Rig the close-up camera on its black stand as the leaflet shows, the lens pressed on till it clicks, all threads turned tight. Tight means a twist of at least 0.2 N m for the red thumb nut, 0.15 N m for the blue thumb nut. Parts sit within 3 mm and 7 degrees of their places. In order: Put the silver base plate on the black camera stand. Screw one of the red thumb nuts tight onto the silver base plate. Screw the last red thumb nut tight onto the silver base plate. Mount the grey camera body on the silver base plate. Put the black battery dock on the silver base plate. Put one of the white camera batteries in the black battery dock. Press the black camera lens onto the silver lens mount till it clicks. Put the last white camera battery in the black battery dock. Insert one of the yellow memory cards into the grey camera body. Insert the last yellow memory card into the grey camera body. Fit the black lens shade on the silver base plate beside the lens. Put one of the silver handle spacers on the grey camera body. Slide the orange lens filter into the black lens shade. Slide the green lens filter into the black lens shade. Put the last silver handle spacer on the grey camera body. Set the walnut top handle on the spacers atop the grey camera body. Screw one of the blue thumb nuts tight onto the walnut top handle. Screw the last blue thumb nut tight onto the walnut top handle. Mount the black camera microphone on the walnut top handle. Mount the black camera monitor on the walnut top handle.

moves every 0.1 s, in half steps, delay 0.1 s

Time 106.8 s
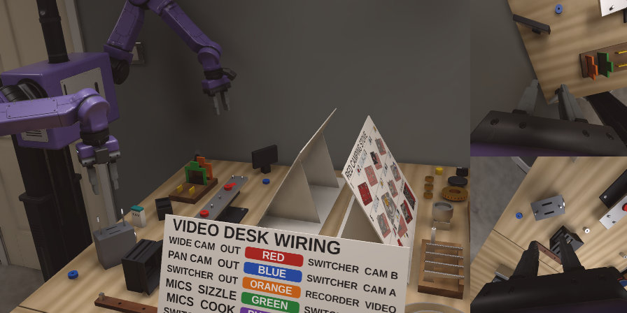C522 R402635526500600500588500547039e320580511 L472635682507600501428506431039e411527711

L481498505e496500502
hold
hold
hold
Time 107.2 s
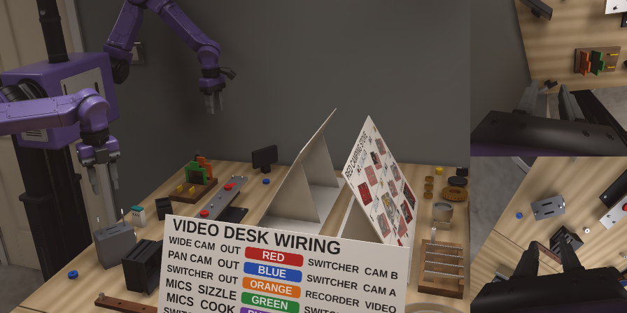C522 R402635526500600500588500547039e320580511 L469635683500600500436500423039e410527711

R498492503500488500540 L500500500500500500500
R497488508500472500540
R496498512500448500525
R494514518500428500500
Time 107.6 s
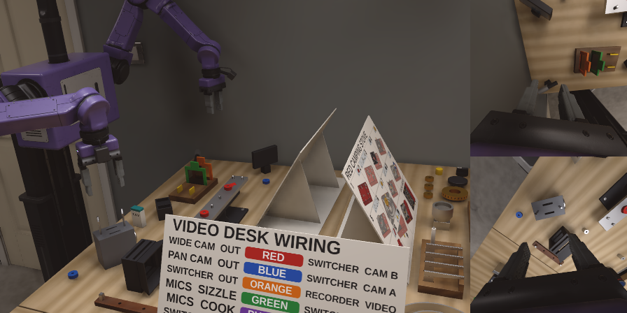C522 R402634527500600500584500555080e320580511 L469635683500600500436500423039e410527711

R493528522500414500500
R493532522500410500500
R493532522500408500500
R491532521500408500500
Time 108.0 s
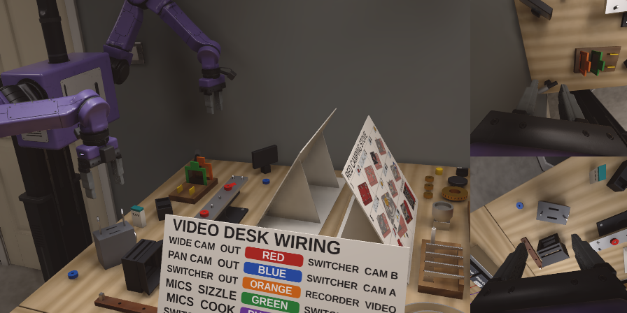C522 R401638530500600500549500587082e319582511 L469635683500600500436500423039e410527711

R491532521500408500500
R491534521500408500500
R493532522500410500500
R493532522500412500500
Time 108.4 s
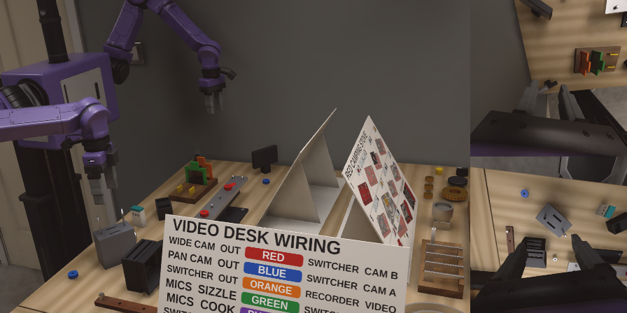C522 R400643533500600500504500600082e319583511 L469635683500600500436500423039e410527711

R494530521500420500500
R494530518500430500500
R496532512500452500500
R497536508500472500500
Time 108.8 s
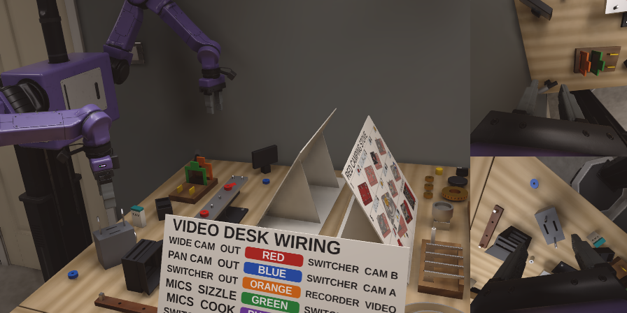C522 R399648537500600500458500591082e320584511 L469635683500600500436500423039e410527711

R498528503
hold
hold
hold
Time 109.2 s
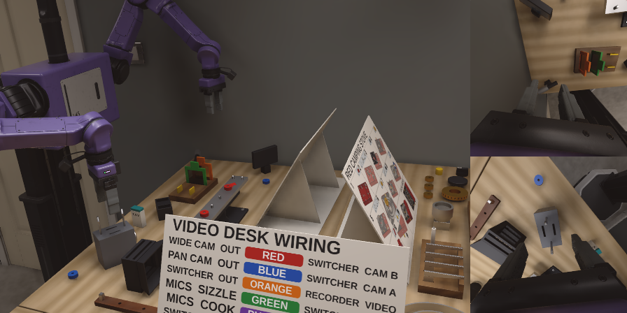C522 R399653537500600500447500585082e320584511 L469635683500600500436500423039e410527711

R500500500
hold
R500510500
R500528500500498500500e504512498
R499548502
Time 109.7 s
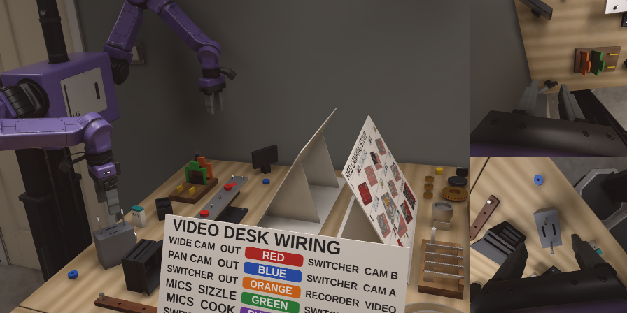C522 R399655538500600500447500585082e320585511 L469635683500600500436500423039e410527711

R500562500
R500570500
R500574500
R500572500
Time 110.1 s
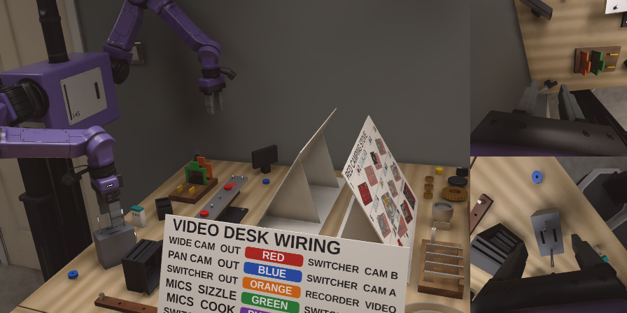C522 R399666537500600500446500584082e323587510 L469635683500600500436500423039e410527711

R499564502
R498552499
R500538500
R498524499
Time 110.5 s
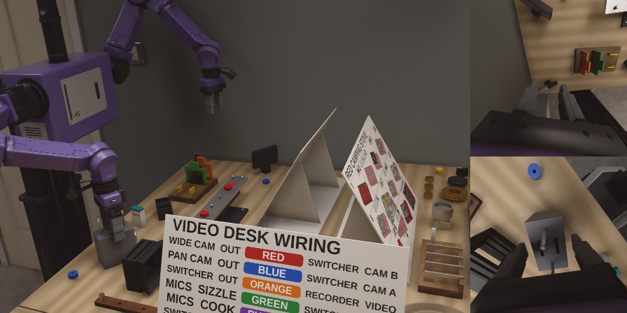C522 R399675538500600500446500584082e326588510 L469635683500600500436500423039e410527711

R500512500
hold
hold
hold
R500500500500500500460
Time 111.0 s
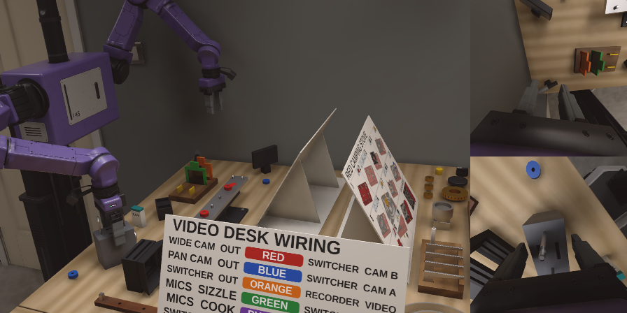C522 R398677537500600500446500584082e326589510 L469635683500600500436500423039e410527711

R500500500500500500460
R500500500500500500460
R500500500500500500460
R500496500500500500490
R500474500500500500490
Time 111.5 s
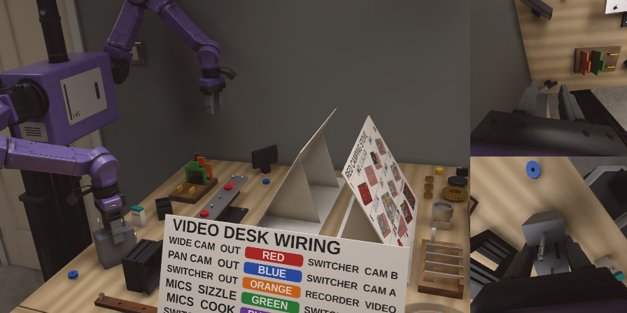C522 R398677538500600500446500584058e326589510 L469635683500600500436500423039e410527711

R503448502500500500490
R521416512500496500500
R540402526500490500500
R572410544500482500500e569470503
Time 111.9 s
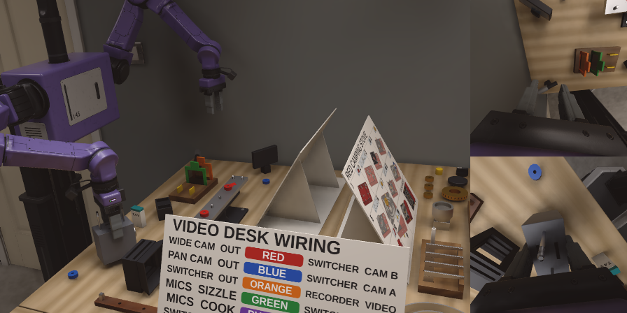C522 R400669538500600500446500584058e327586510 L469635682500600500436500423039e410527711

R597432558500476500500e604468510
R615454567501472498500
R620464571500470497500
R620466571500470497500
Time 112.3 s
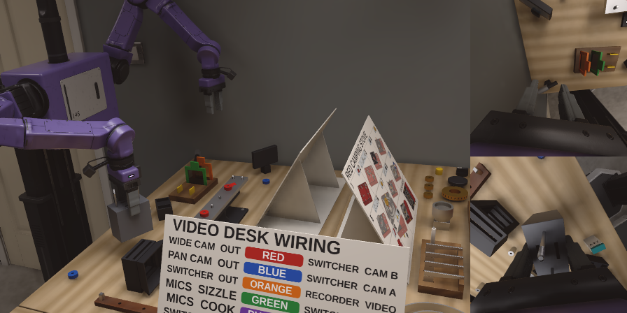C522 R413660545499600500436499577058e340582511 L469635683500600500436500423039e410527711

R617466571498470499500
R617468571500470497500e620490558
R619468572500470497500e610496563
R619468572500470497500e607506571
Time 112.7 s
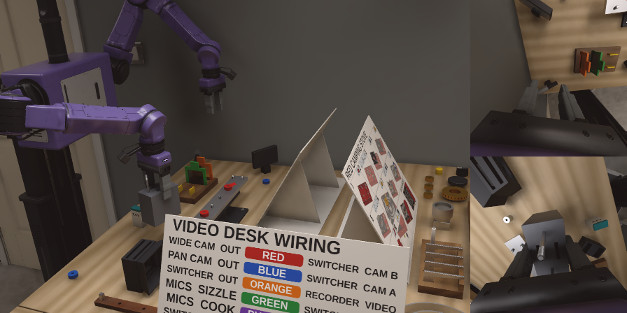C522 R432655557499600500424499565058e361578519 L469635683500600500436500423039e410527711

R619468572500470497500
R617468571500472497500
R614470568500472497500
R602480561500474497500
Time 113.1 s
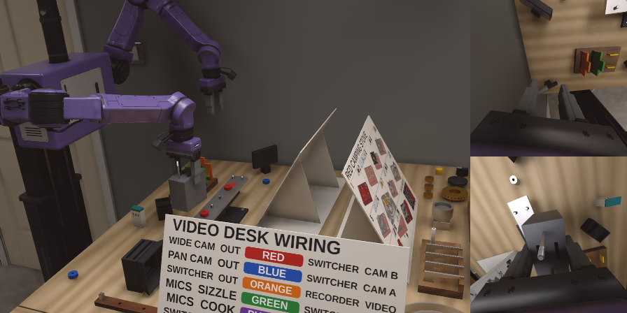C522 R452651568499600500414499551058e379579531 L469635683500600500436500423039e410527711

R585494551501478498500
R554514532e543532556
R526530515e522528530
R508526503498498499500e505520509
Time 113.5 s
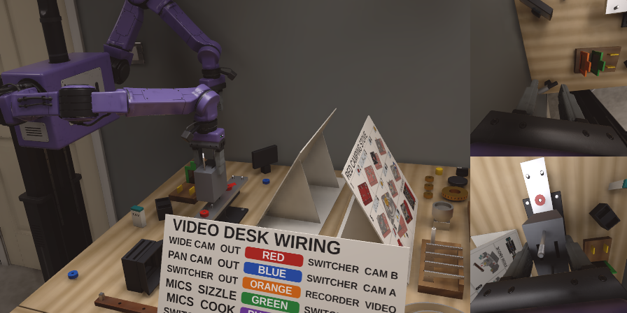C522 R468651577499600500408499539058e391584547 L469635683500600500436500423039e410526711

hold
hold
hold
hold
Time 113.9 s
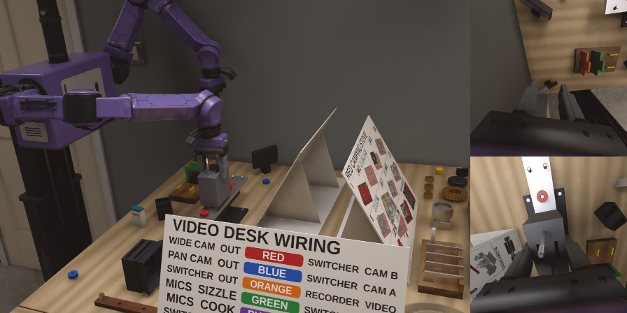C522 R469654577500600500408500539058e392585547 L469635682500600500436500423039e410527711

hold
hold
hold
R497492500
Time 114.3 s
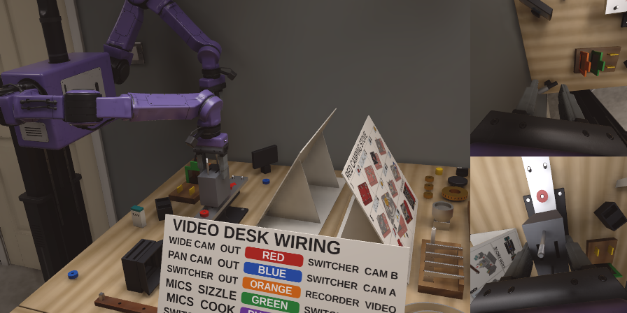C522 R469654577500600500408500539058e392585547 L469635683500600500436500423039e410527711

hold
hold
hold
R497502500501502498500
R496510502
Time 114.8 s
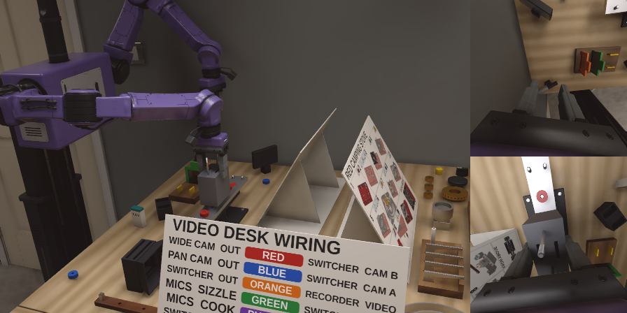C522 R469654577500600500408500539058e392585547 L469635683500600500436500423039e410527711

R496514502
R499514502
R499512502
R499512502
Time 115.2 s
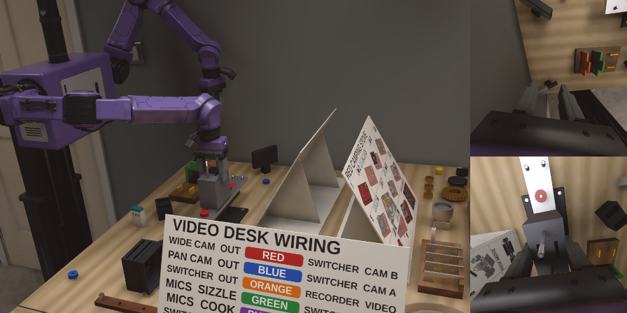C522 R469657578500600500408500539058e392586547 L469635683500600500436500423039e410527711

R497506500
hold
hold
hold
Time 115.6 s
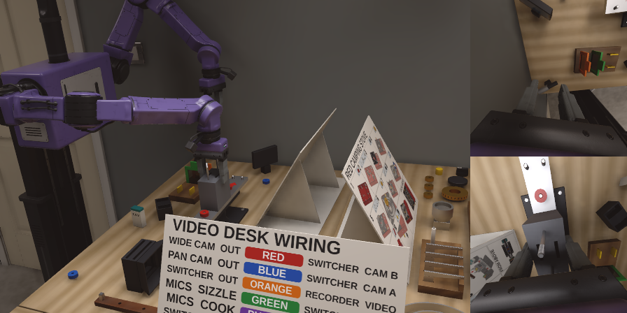C522 R468658578500600500408500539058e392587547 L469635683500600500436500423039e410527711

R498504499500500500516
hold
hold
hold
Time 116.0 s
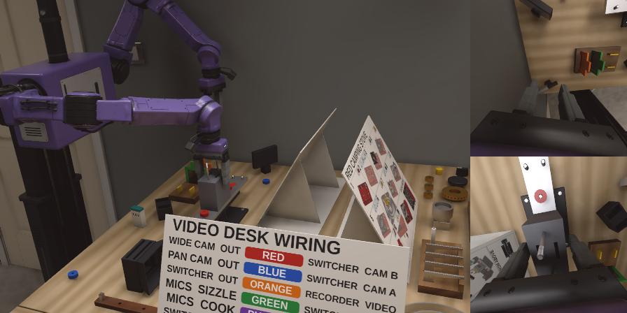C522 R468659577500600500408500539074e392587547 L469635683500600500436500423039e410527711

R500498500
R500482500
R500462500
R500442500
R500432500e497472498
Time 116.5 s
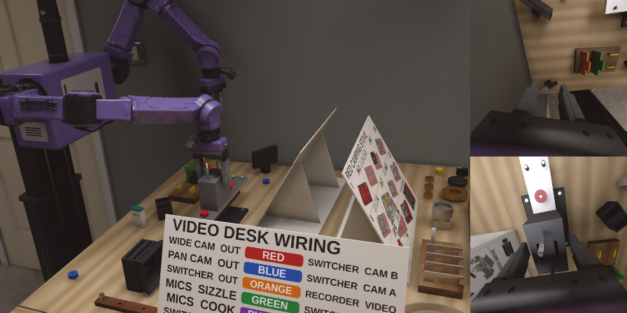C522 R468657577500600500408500539074e392586547 L469635683500600500436500423039e410527711

R499430502
R499428502
R500424500
R493422502500498500500
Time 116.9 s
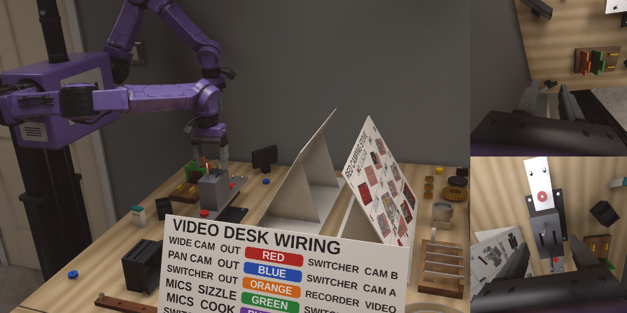C522 R468644578501600500408501539074e391579546 L469635683500600500436500423039e410527711

R461440518500484500500e482468478
R423466537500468500500e464476455
R392494550500456500500e456484443
R379510555500450500500e456494443
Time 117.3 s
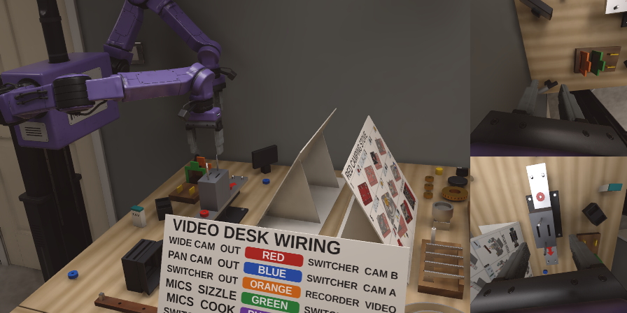C522 R464635580501600500406501533074e388574543 L469635683500600500436500423039e410527711

R373520559500448503500e460500451
R372528560500448503500e466506459
R376540558500450503500e471514465
R384554554500452503500e483522476
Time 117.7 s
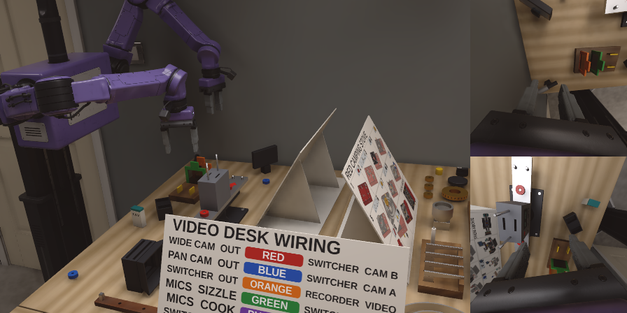C522 R441638591501600500400501501074e379574533 L469635683500600500436500423039e410527711

R403580546500460503500e492542481
R425602535500468503500
R453622522
R476630512502490501500e514572505
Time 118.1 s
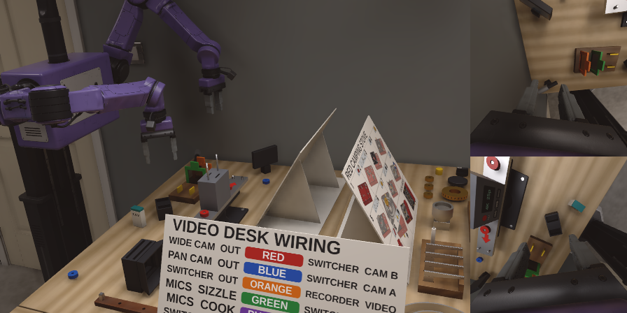C522 R426651598500600500402500479074e379582531 L469635683500600500436500423039e410527711

R491626505e511574506 Le501500498
R497614500e510570510
R498592499e505554506
R500570500e505542509
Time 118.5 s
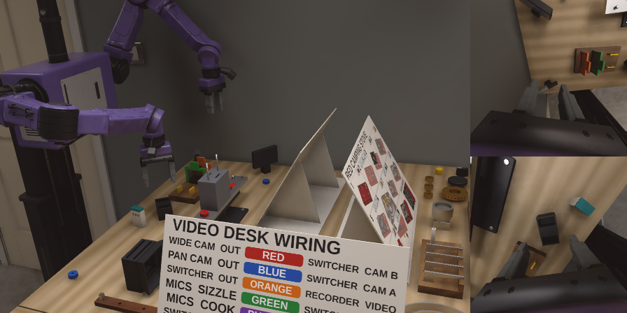C522 R424671599500600500403500476074e380593532 L469635683500600500436500423039e410527711

R500542500e502524504
Re500516503
hold
hold
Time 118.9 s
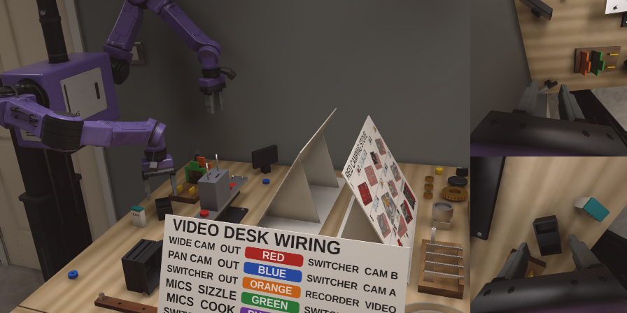C522 R424679599500600500403500476074e381596532 L469635683500600500436500423039e410527711

R500500500
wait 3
R502500501
hold
hold
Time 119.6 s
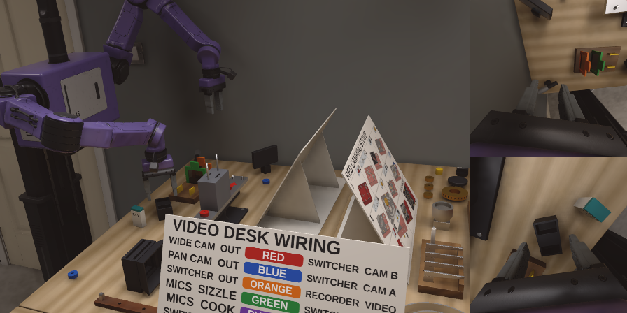C522 R424679599500600500403500476074e381596533 L469635683500600500436500423039e410527711

hold
R500518500
R497536500499500502500
R497552500
R500552500
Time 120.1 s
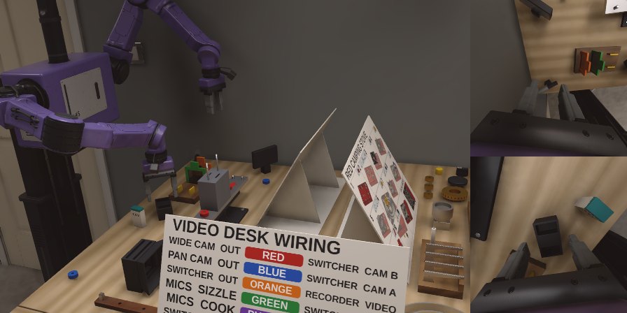C522 R424682599500600500403500476074e381598534 L469635683500600500436500423039e410527711

R500544500
R500530500
R498516499
hold
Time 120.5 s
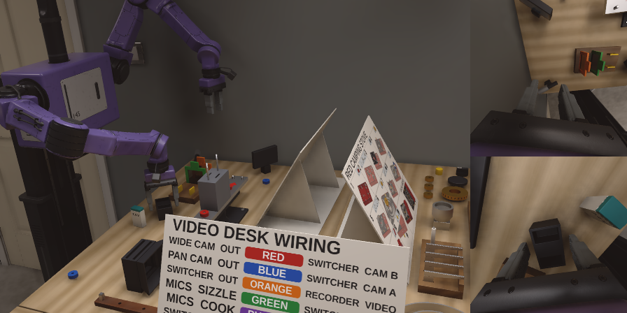C522 R424689599499600500403499476074e382601535 L469635683500600500436500423039e410527711

R500502500
Re495508496
hold
hold
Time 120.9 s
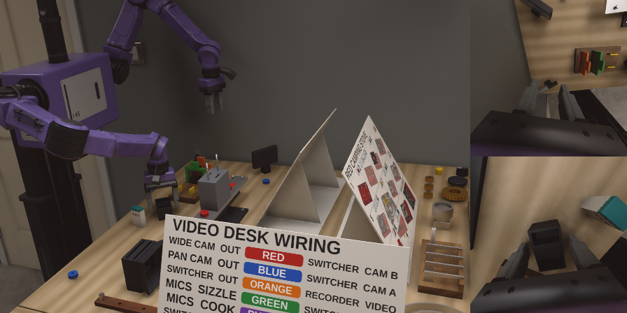C522 R424690599499600500403499476074e382602535 L469635683500600500436500423039e410527711

hold
R500500500500500500460
R500500500500500500460
R500500500500500500460
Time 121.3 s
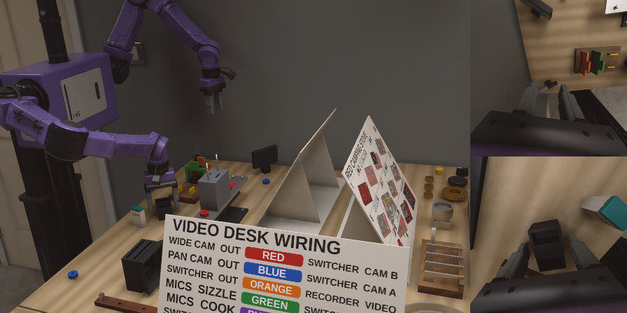C522 R424690599499600500403499476050e382603535 L469635683500600500436500423039e410527711

R500500500500500500490
R500486500500500500490
R500464500500500500490
R500430500
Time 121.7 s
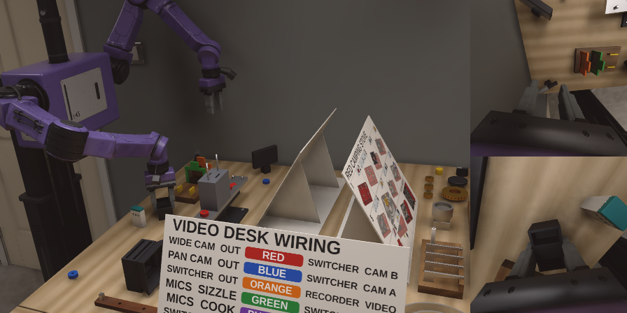C522 R424688599499600500403499476047e382601534 L469635683500600500436500423039e410527711

R500398500e495444486
R498378499e492430484
R500366497500498500500e488426486
R508370483500492500500e484428485
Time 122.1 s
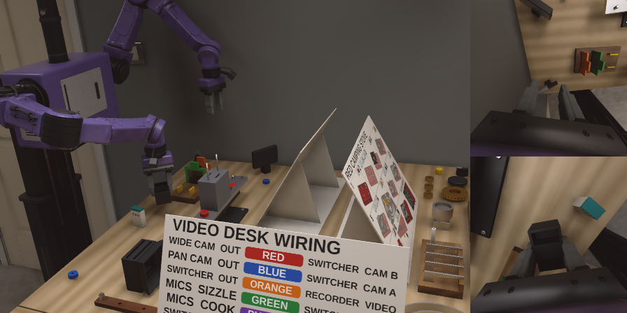C522 R424673599500600500403500476047e381594532 L469635683500600500436500423039e410527711

R521378463500482500500e474442478
R536400437499468502500e468464473
R552428414499456502500
R561460395499448502500
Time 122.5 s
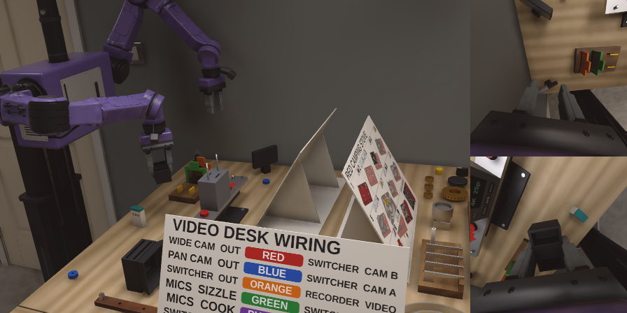C522 R427653593500600500406500465047e377584529 L469635683500600500436500423039e410526711

R568482386500444500500
R569494382500444500500e478528480
R569498382500442497500
R569500382500442497500
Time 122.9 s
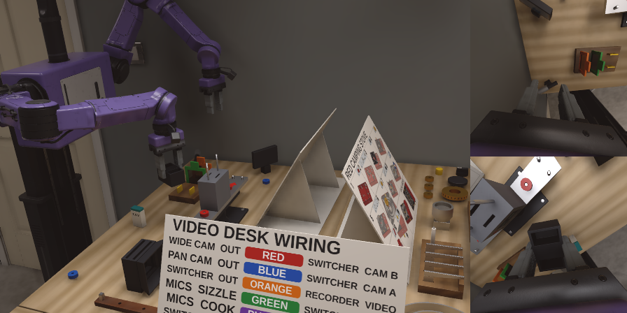C522 R438650574499600500422499437047e372585525 L469635683500600500436500423039e410526711

R569502382500442497500
R567512385498444499500e506528505
R565526391498446499500e510538510
R550550412498456499500
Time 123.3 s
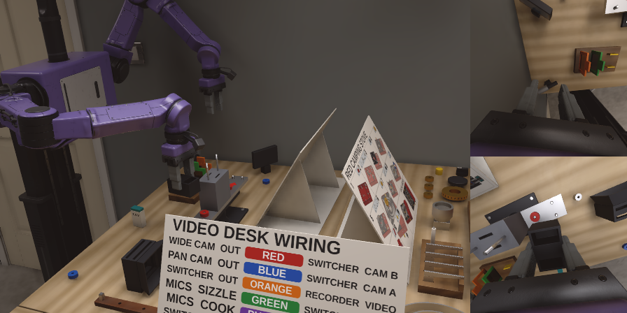C522 R451652552499600500450500413047e372591525 L469635683500600500436500423039e410527711

R533570445500472497500
R515580474
R506574492498496499500
R503552500
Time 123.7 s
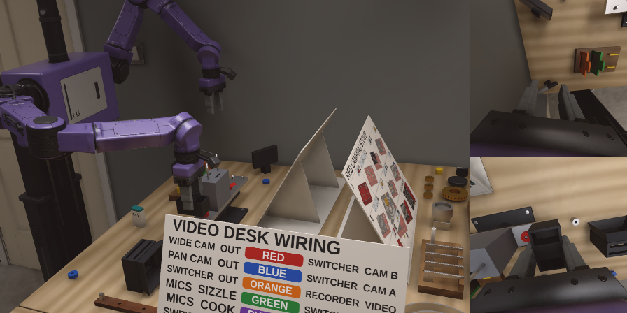C522 R455663545500600500461500408047e374598526 L469635683500600500436500423039e410526711

R500530503
hold
hold
hold
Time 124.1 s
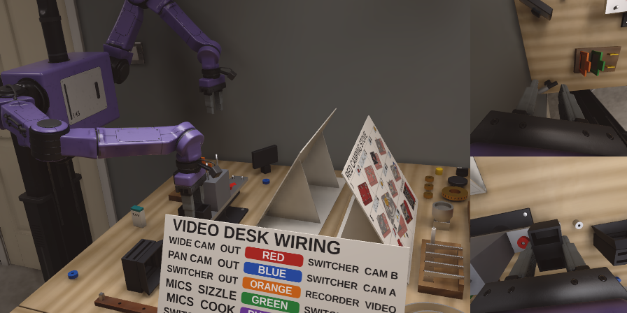C522 R455667545500600500461500408047e374599527 L469635683500600500436500423039e410526711

hold
R499506502
R499514502
R499520502498498499500
R500520500e499516502
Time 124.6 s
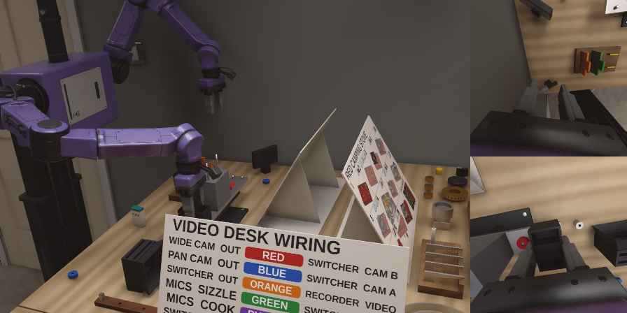C522 R455669545500600500461500408047e374600527 L469635683500600500436500423039e410526711

R498518499
R500514500500500500500
hold
R500504500
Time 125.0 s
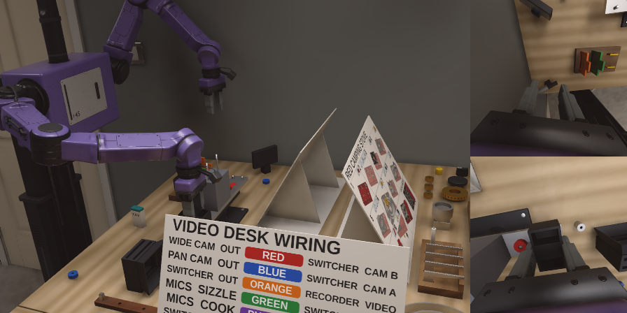C522 R455671545500600499462499408047e374602527 L469635683500600500436500423039e410527711

hold
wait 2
R500502500500500500517
hold
hold
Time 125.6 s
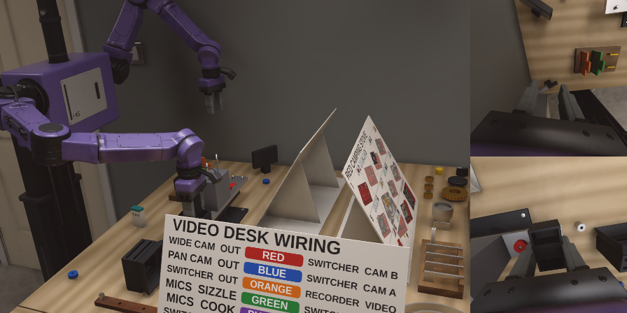C522 R455672545500600499462499408060e374602528 L469635683500600500436500423039e410527711

hold
R500496500
R500482500
R497464500
R491442505500502500500
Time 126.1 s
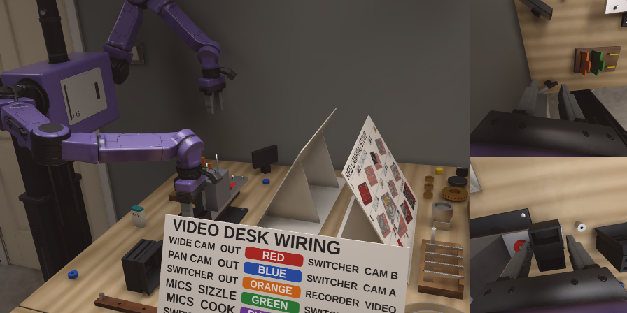C522 R455671545500600499462499408064e374601527 L469635683500600500436500423039e410527711

R479432514
R453450537500504500500e470478474
R426478556500506500480e459486468
R406502572502508501500e450498466
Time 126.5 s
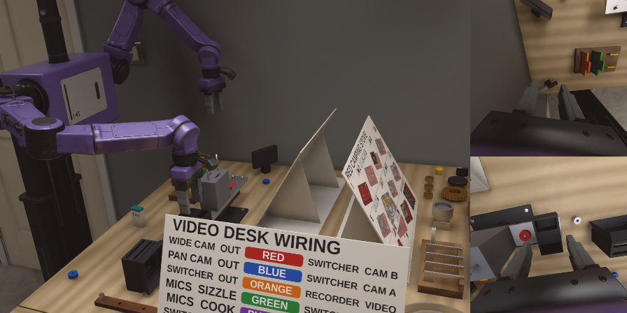C522 R451661549501600499460499408064e370596523 L469635683500600500436500423039e410527711

R398512575502508501500e449498468
R396514579502508501500e458498475
R395516580502510501500e460502479
R395516580500510503500
